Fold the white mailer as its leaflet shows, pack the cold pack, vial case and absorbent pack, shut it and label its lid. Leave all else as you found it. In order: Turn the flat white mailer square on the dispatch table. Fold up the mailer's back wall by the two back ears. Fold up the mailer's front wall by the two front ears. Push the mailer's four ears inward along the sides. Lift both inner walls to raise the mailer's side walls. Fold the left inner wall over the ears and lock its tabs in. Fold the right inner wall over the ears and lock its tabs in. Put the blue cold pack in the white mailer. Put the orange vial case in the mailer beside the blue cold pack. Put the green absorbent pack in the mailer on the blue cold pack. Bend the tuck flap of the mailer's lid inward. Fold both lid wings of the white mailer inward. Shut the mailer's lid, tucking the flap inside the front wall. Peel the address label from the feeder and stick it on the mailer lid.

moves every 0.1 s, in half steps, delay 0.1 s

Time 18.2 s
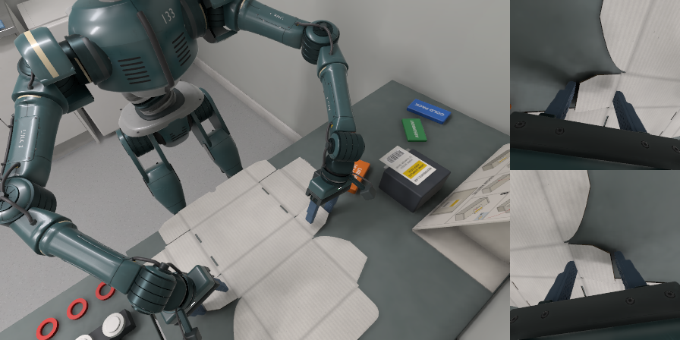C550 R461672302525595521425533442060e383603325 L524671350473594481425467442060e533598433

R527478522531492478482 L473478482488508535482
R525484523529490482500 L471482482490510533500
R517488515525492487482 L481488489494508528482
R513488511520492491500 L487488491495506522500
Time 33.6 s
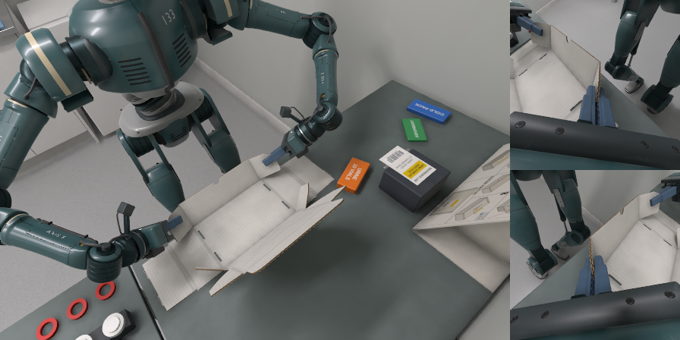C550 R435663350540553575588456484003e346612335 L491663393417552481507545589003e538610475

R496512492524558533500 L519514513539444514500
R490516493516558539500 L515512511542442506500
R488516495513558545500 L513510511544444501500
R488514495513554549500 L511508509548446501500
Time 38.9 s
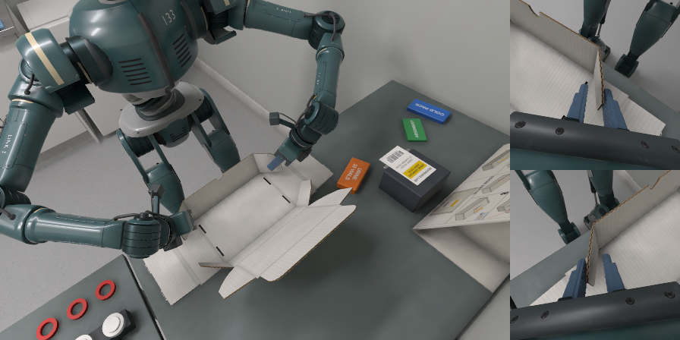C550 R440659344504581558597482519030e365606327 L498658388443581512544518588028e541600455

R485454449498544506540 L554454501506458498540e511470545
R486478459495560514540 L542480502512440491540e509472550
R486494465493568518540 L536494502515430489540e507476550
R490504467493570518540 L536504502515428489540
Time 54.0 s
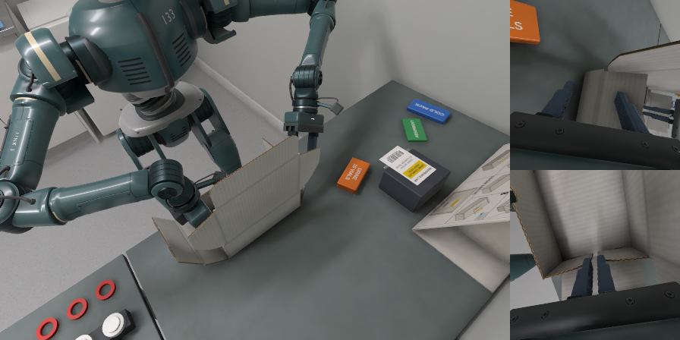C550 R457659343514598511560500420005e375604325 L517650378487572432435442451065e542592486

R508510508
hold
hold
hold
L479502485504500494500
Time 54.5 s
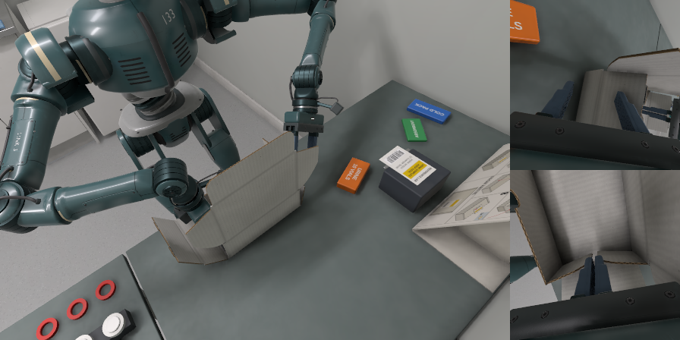C550 R459660344515598510560499420003e377605326 L517650378487572432435442451065e542592486

L460504470509500489500e509512445
L454508465511500485500e508514429
L460512468513500481497e506510426
L464518474519500477500
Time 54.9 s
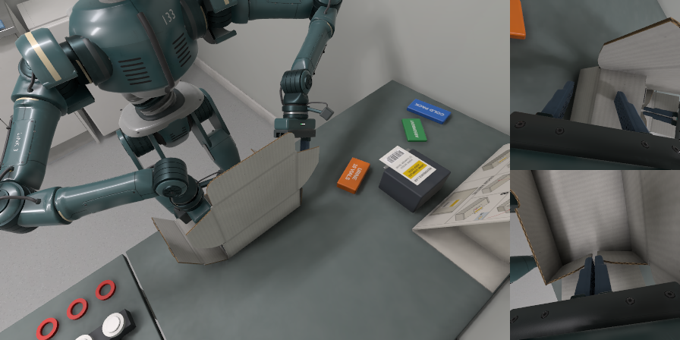C550 R459660344515598510560499420003e377605326 L510651373492576436431449448065e543594477

L471524478520500473500
R498508502 L479530483522500471500
L485534489524500471490
L492538492524500471500
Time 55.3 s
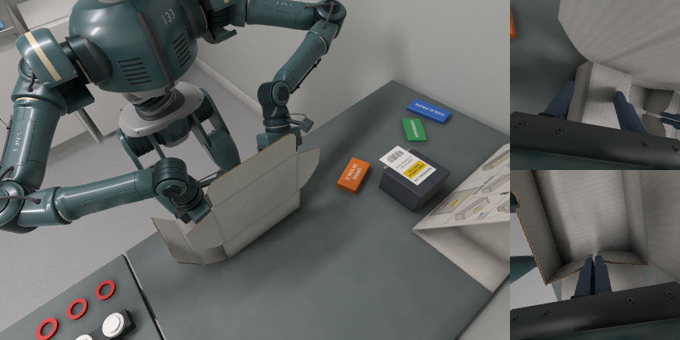C550 R459660344515598510560499420003e377605326 L504656369508584447423471443061e542597459

L496544496522500473489
L500548500517500479500
L500552502511500487490
L506538506506500494488e493508488
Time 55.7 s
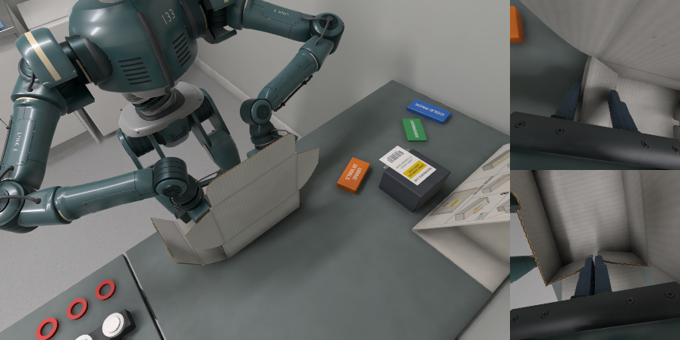C550 R459660344515598510560499420003e377605326 L504663368525588460420496440043e538600446

L506520508502502500483e502498504
L511508509e505496512
L513508509502500502490e505500514
L513508509502500502490
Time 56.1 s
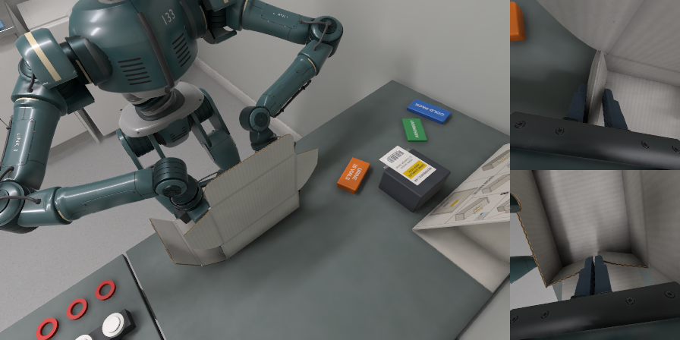C550 R459660344515598510560499420003e377605326 L505667369528588461420499440024e538600445

L511508509502500502490
L508508508502500500490
hold
hold
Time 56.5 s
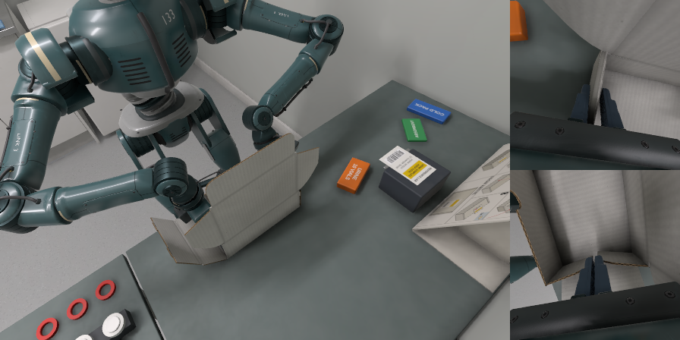C550 R459660344515598510560499420003e377605326 L506668370528588461420499440016e538600446

L504506504502500502492
L504504504502500502492
L504504502502500500493
L502504502502500500493
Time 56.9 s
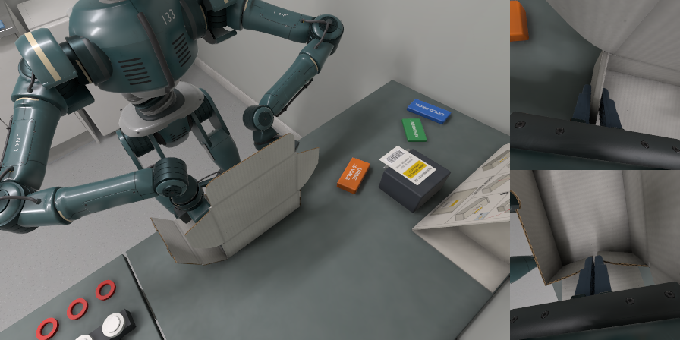C550 R459660344515598510560499420003e377605326 L506668370528588461420499440013e539600447

L502504502500500500494
L502504502500500502494
L500504502502500502494
L500502500502500500495
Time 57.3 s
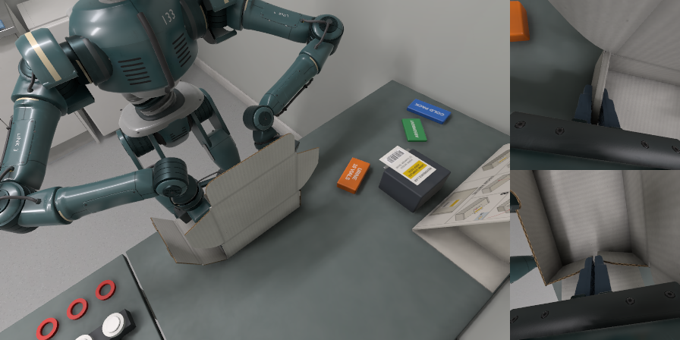C550 R459660344515598510560499420003e377605326 L507668370528588461420499440010e539600447

L500502500
hold
hold
hold
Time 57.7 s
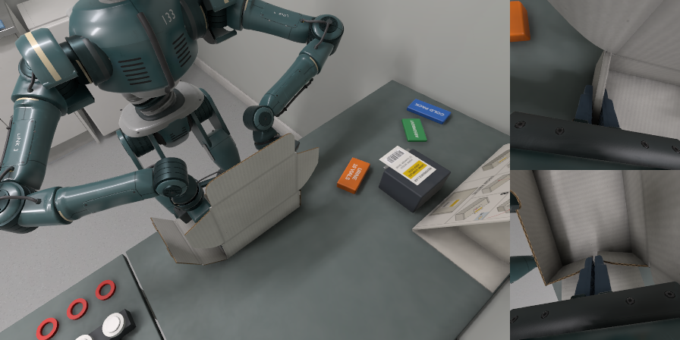C550 R459660344515598510560499420003e377605326 L507668370528588462420500440009e539600447

hold
hold
hold
hold
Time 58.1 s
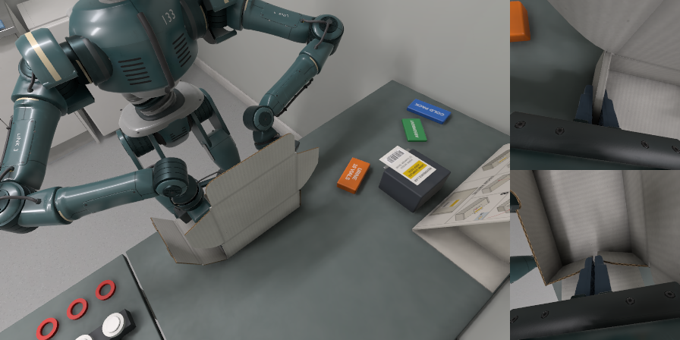C550 R459660344515598510560499420003e377605326 L507668370528588462420500440009e539600447

hold
hold
L500508500504500498500
R498504500 L500514500506500492500
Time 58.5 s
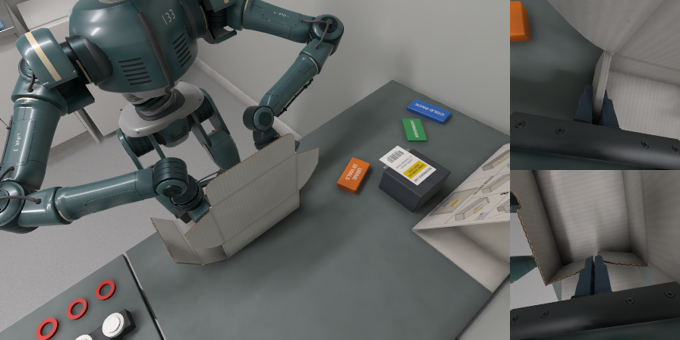C550 R459660344515598510560499420003e377605326 L507668370528588462420500440009e539600447

R498480500 L502520502509500489500
R496452500502502500540 L502526502511498485500
R486432495506518496540 L504528504513498485500
R471432490514538491540 L504532504513498487510
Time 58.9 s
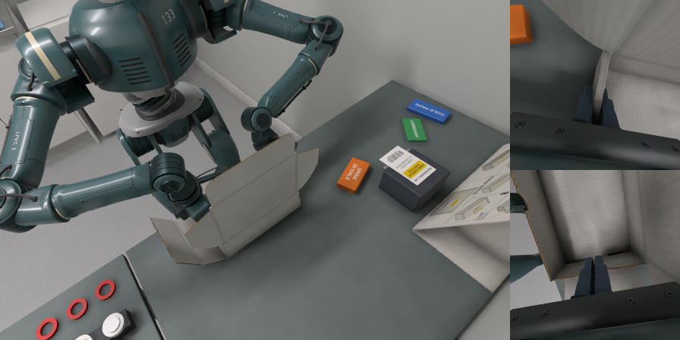C550 R458655345515598510559500419004e377603325 L507668371532588464420505441010e538600445

R457442484519556485540 L504532504511498489505
R451454481523566483538
R448464475523568483500 L506522500503498490500
R450476465523568483500e393480528 L508526500503498488500
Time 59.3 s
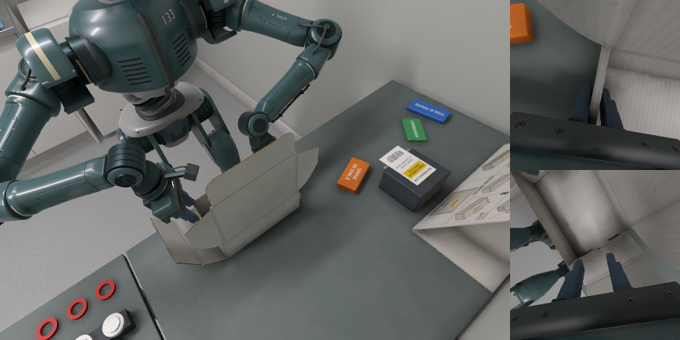C550 R450642342529595514526507404040e360599326 L507670371535589469420511442016e537601442

R449490455523570481500e396472536 L508528500505498486500
R451500447523570481500 L508530500505496486500
R451506443525568483500 L508532500501496488500
R450508439525568483500
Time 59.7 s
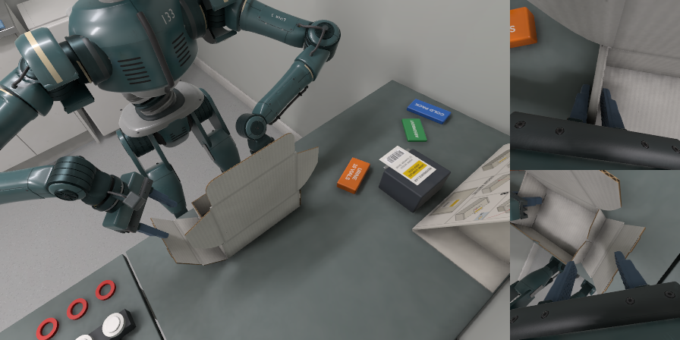C550 R439639333548587509477523406060e338594333 L507670372538588473420517443019e536601439

R450508439523568483500
R452508441521566483500
R461506450517554485500
R470506462513540489500
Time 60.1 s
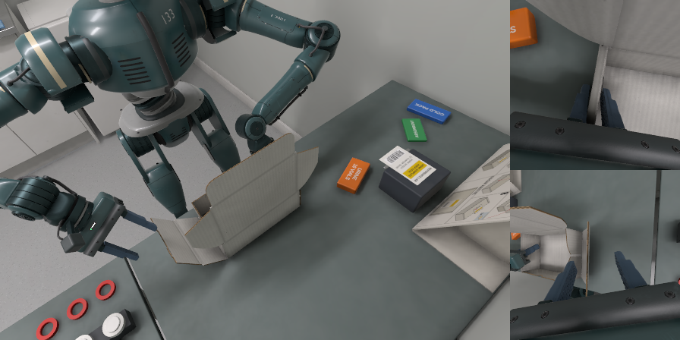C550 R428640321561579496440543433060e323587343 L507670372538588473420518443019e536601439

R485504479508522496500
hold
hold
hold
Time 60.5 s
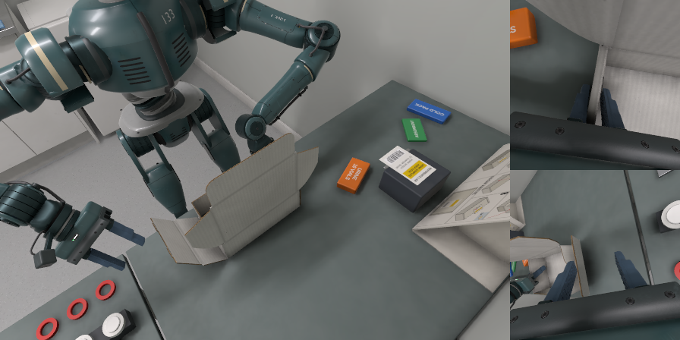C550 R423640316564576489431550449060e319584347 L507670372538588473420518443019e536601439

hold
R504504496
hold
R504504496
hold
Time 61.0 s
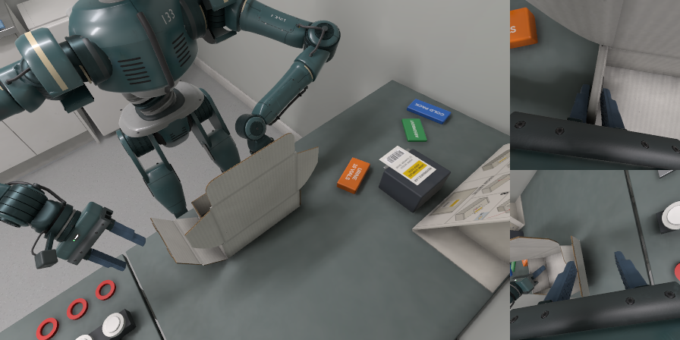C550 R424640316564576489431550448060e319585347 L507670372539588473420518443019e536601439

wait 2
L508534500
L508538500499496490491
L508540502499496490491
L508538500498496492490
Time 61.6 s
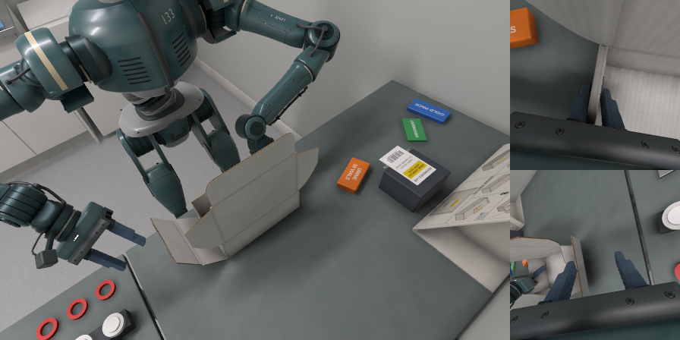C550 R424640316564576489431550448060e319585346 L507670372539588473420518443019e536601439

hold
L510538501
hold
L510538501501498488507
hold
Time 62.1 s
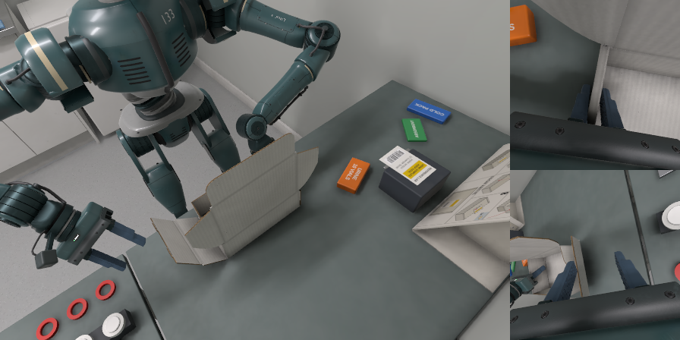C550 R424640316564576489431550448060e319585346 L507671372537589473420516442017e536601440

L510538501501498488513
hold
R502502498
hold
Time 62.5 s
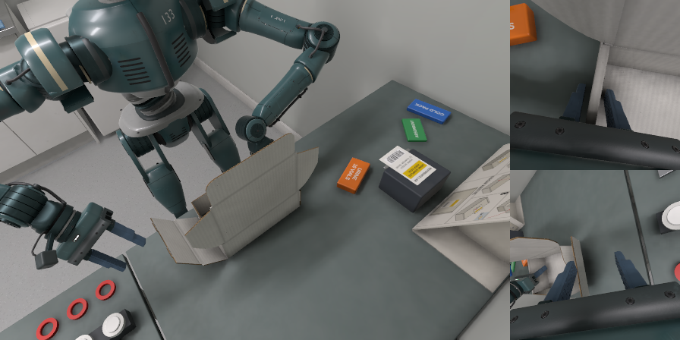C550 R424640316564576489431550448060e319585346 L507672372538589475420518443030e535601439

hold
hold
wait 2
R508522496502500498505 L512522495489498491500
R514546493506500494500 L512518493490500493500
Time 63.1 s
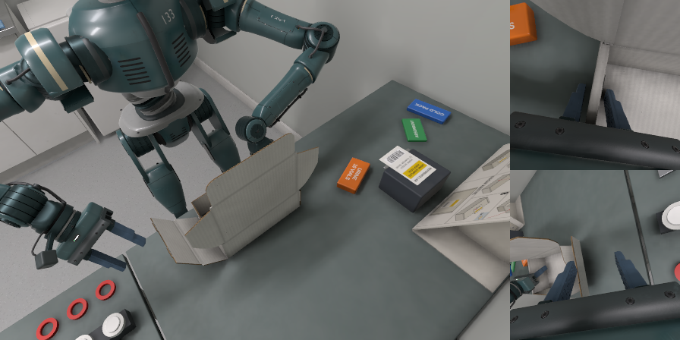C550 R424640316564576489431550448060e319585346 L507672372538589476420519443030e535601439

R522566491509500487500 L514516495
R525576489511500485500 L514518495
R532578494511500485500
R536570502509502487500
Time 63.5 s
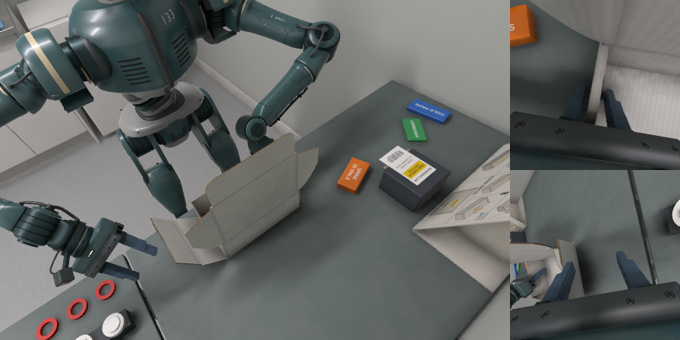C550 R427653315569572493435558451065e323590344 L507671372538589474420518443030e535601439

R539540512 L512520497494498494500
R539508520
R540486526
R542474528498500504500
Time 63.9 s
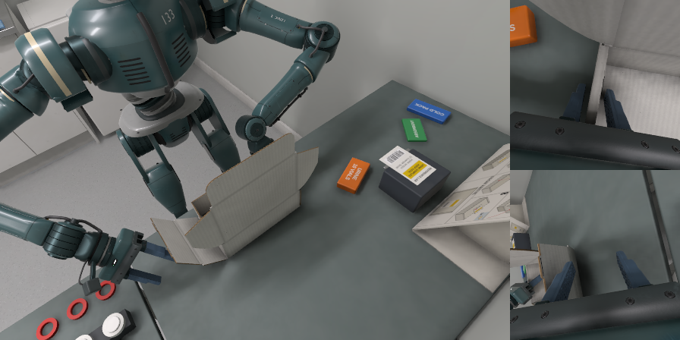C550 R435662317573568496438564454065e328597341 L507671372539589474420518443030e535601439

R544466528496500506500
R546466531496500506500
R548472533496500506500e535510480
R550478535494500506500
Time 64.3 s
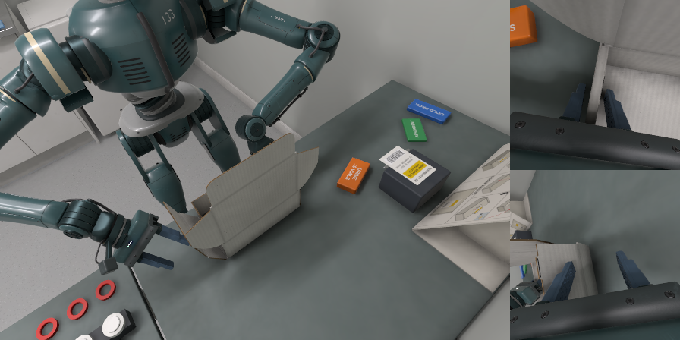C550 R444655324571570494436561453065e333600338 L507671372539588474420518443030e535601439

R552486535493500510500
R552494537493500512500
R550504533491500515500
R544510532487500517497
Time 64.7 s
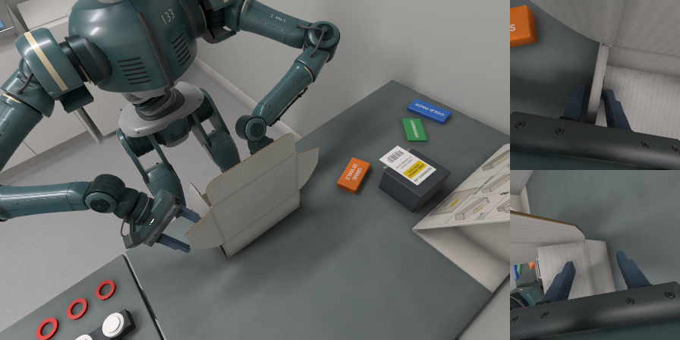C550 R455651332566574491432554450065e344605333 L507671372539589474420518443030e535601439

R538518528483500523500 L512520495
R531526522480500529500
R525532515478500531500
R517536511478500531489
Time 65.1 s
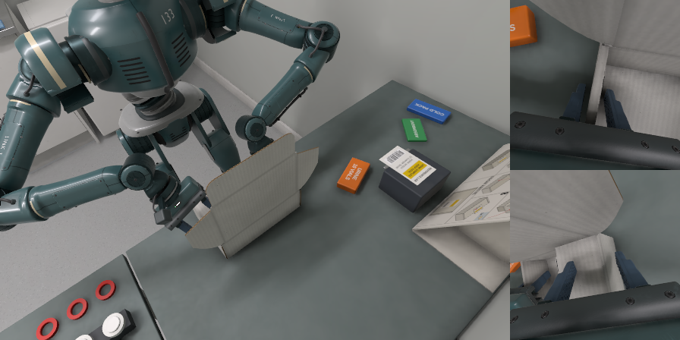C550 R463654337554582481425536445062e361611329 L507671372539588474420518443030e535601439

R508542506480500531500
R504548502480500531489
R502554500485500525500
R502556502491498517485e528512506
